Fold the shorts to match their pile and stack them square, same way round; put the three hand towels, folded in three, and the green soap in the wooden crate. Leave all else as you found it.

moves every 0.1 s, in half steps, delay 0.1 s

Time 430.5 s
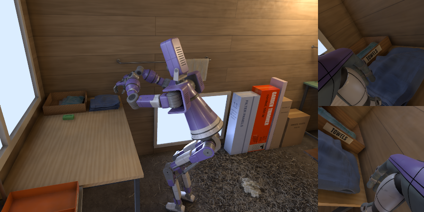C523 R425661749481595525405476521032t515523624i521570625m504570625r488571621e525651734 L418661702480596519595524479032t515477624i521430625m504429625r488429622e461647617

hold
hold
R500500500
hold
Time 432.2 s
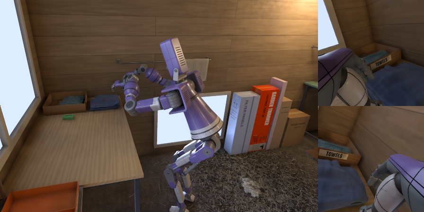C523 R428652744465594495413469538043t515518624i521576626m504576625r488577621e529655736 L416652692475586545596528498044t515482624i521424625m504424625r488423622e458655603

R511478490474506514500 L496480470523492500500e499514467
R511478490474508514500 L496478470525492500500
R509480490472508513500 L496478468525490500500
R509478488471506515500 L497480466527490501500
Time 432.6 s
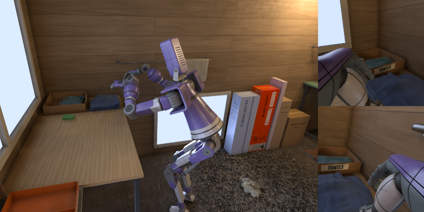C523 R430647742455587479418469549043t515518624i521576626m504576625r488577621e532658736 L416647686472576558596528509044t515482624i521424625m504424625r488423622e458659596

R509480488473506516500 L498480468527490501500
R511478489471508515500 L496478468527490501500
R511478489471506515500 L498478470525492500500
R509480488471506515500 L498480468525490498500
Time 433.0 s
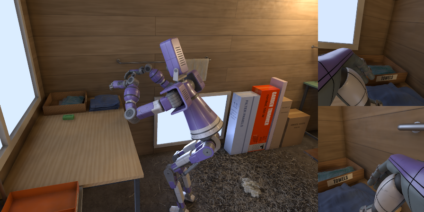C523 R432641738443573462426473561043t515518624i521576626m504576625r488577621e535663735 L415641678466561571594525523044t515482624i521424625m504423625r488423622e461665589

R509480488471506515500 L496480468527490501500e508516477
R509480488471508515500 L496480470527490501500
R509480488473508516500 L498480470525490500500
R509480488474506514500e509520490 L498480470525492500500
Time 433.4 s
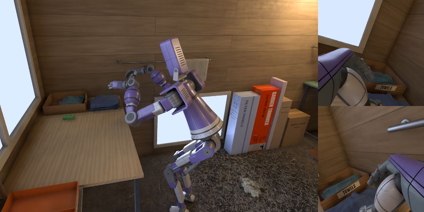C523 R433637735434558452431478569043t515518624i521576626m504576625r488577621e536667733 L414637672461548579592519534044t515482624i521424625m504423625r488423622e462668585

R509482488474506514500 L497480472525492500500
R507482487476506514500 L497482472523492500500
R507484487476506514500 L496482474523492500500
R507482487476506512500 L496482476521492499500
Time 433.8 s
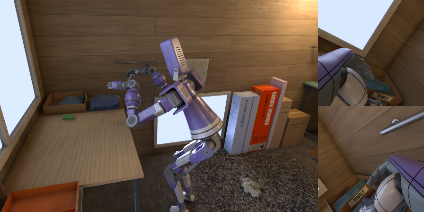C523 R435631732425538446437486577043t515518624i521576626m504576625r488577621e537674729 L413631665456531584589512543044t515482624i521424625m504423625r488423622e466673582

R507484489476506512500 L498484477520492501500
R507486489478504511500 L500486477520492501500
R507488489480504511500 L497486479518492501500e507510498
R506486491480504511500 L499486481516494500500e505506497
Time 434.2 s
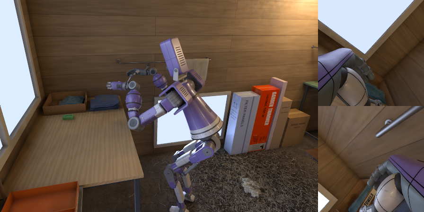C523 R437628730421523444441494581043t515518624i521576626m504576625r488577621e536677726 L413628661451519585587505549044t515482624i521424625m504423625r488423622e468676582

R505488491483504510500 L498486483516494500500e506508500
R505488491485504509500 L498488483516494500500
R505490491486504507500 L498490485515494500500
R504492493486504507500 L499490487510496501500
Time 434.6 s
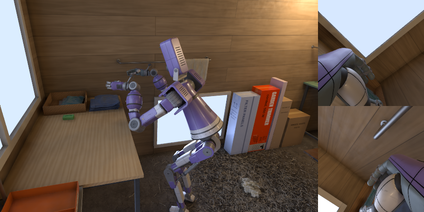C523 R438624728418510444444500583043t515518624i521576626m504576625r488577621e535681722 L412624657447508584585499553044t515482624i521424625m504423625r488423622e469678582

L500494494506498500500
hold
hold
hold
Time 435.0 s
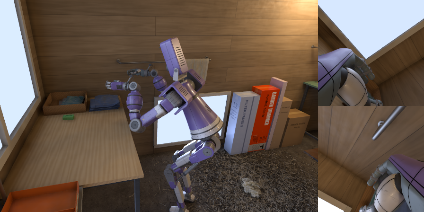C523 R438623727416504445445504584043t515518624i521576626m504576625r488577621e534682719 L412623655445504584584496555044t515482624i521424625m504423625r488423622e470679582

B499499495
B498496487
B496493478
B494491469
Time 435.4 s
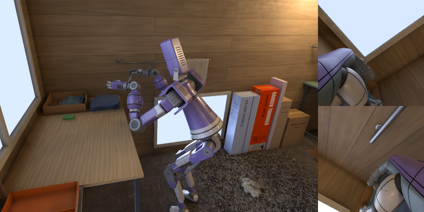C523 R442623731415504447448504585043t515518624i521576626m504576625r488577621e537682720 L414623659448504585585496552044t515482624i521424625m504423625r488423622e470679585

B492489461
L501500498 B490487453
B489484445
B488482439
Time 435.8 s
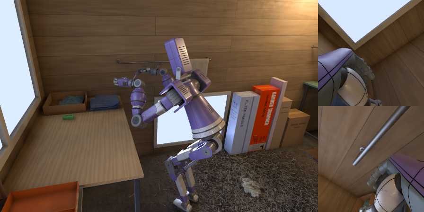C523 R467623752408504461461504592043t515518624i521576626m504576625r488577621e560682728 L428623686461504592592496539044t515482624i521424625m504423625r488423622e472679604

B486481433
B485480428
B484479424
B484479422
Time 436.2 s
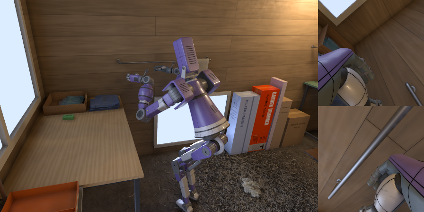C523 R501623773402504479479504598043t515518624i521576625m504576625r488577621e583682731 L451623715479504598598496521044t515482624i521424625m504423625r488423622e477679623

B484479422
B484478421
B483478420
B483478421
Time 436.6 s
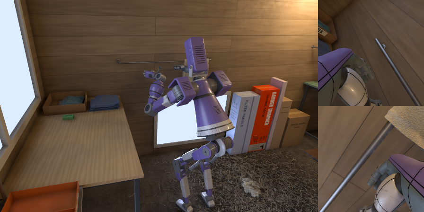C523 R551623790400504503503504600043t515518624i521576626m504576625r488577621e620682730 L487623746503504600600496497044t515482624i521424625m504423625r488423622e491679650

B484479424
B485480429
B486481433
B487482437
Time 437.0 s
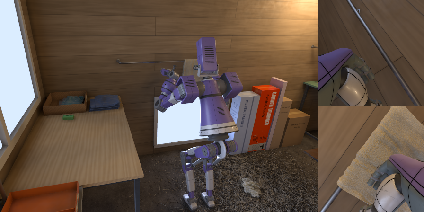C523 R600623794403504526526504597043t515518624i521576626m504576625r488577621e655682719 L529623766526504596597496474044t515482624i521424625m504423625r488423622e511679672

B489484443
B490486450
B492489459
B494491467
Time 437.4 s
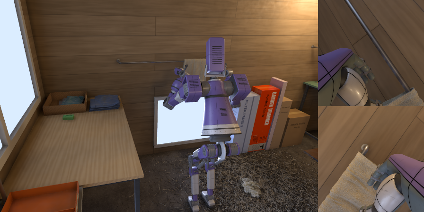C523 R639623790410504543543504590043t515518624i521576626m504576625r488577621e682682704 L564623775543504590590496457044t515482624i521424625m504423625r488423622e532679688

B495493474
B497495483
hold
hold
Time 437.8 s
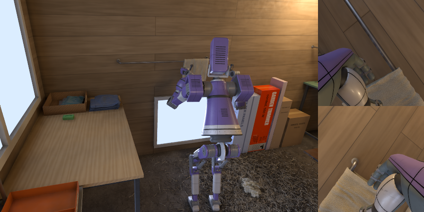C523 R651623787412504548548504588043t515518624i521576626m504576625r488577621e688682699 L575623776548504588588496452044t515482624i521424625m504423625r488423622e537679691

R498500501
hold
hold
hold
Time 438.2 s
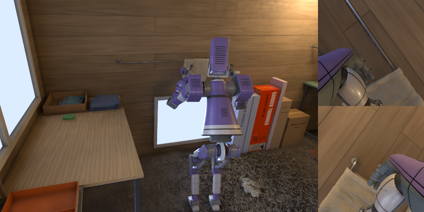C523 R650623787412504548548504588043t515518624i521576626m504576625r488577621e688682699 L574623776548504588588496452044t515482624i521424625m504423625r488423622e537679691

hold
R493500517 L499500512
R487498532502500501500 L500498525502500501500
R482498543 L500498533
R481498547502500501500 L500498533502500501500
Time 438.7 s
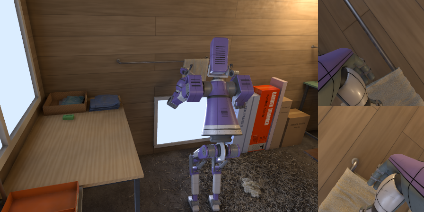C523 R648622792412503548548503588043t515518624i521576625m504576625r488577621e686680702 L574623780548503588588496452044t515482624i521424625m504423625r488423622e538678693

R481498549 L501496535504500501500
R480498551502502501500 L500496539e503488513
R480496553504502501500 L498498539502500501500
R480496553 L498498539502500501500
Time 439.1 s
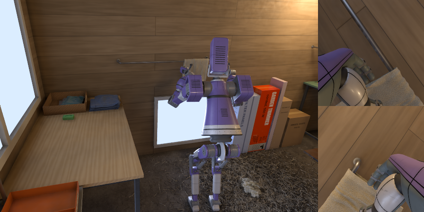C523 R645622801412502548548502588043t515518624i521576625m504576625r488577621e682677706 L574622787548502588588498452044t515482624i521424625m504423625r488423622e540676695

R481498549502500501500 L500496537504500501500
R484498545502502501500 L500496533
R484498543502502501500 L500498531502500501500
R486498538 L499498529
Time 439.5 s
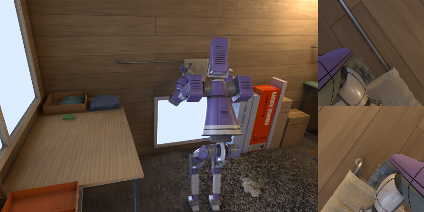C523 R640621813412501548548501588043t515518624i521576625m504576625r488577621e677671712 L574621795548501588588499452044t515482624i521424625m504423625r488423622e542674698

R490498530502500501500 L498500524
R492500523 L494500521e497490505
R494502521 L492500521502500501500
R494500521 L492500523
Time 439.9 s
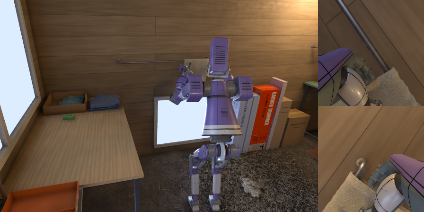C523 R638621820412500548548500588043t515518624i521576625m504576625r488577621e675667715 L573621801548500588588499452044t515482624i521424625m504423625r488423622e543672700

R494500521e499482510 L494500523
R494500521e504480509 L496500522
R489500520e502482509 L503500521
R482500514e498486508 L511500520
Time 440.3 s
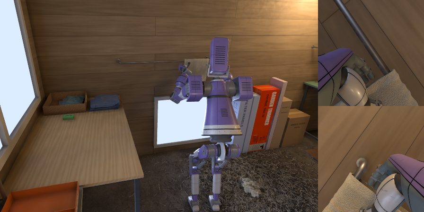C523 R636621824412500548548500588043t515518624i521576625m504576625r488577621e674662717 L572621806548500588588500452044t515482624i521424625m504423625r488423622e543670701

R478500505e497494503 L519500515
R476498496e496500499 L524498511
R475498491e496502499 L523500506
R477500494e498502499 L521500506
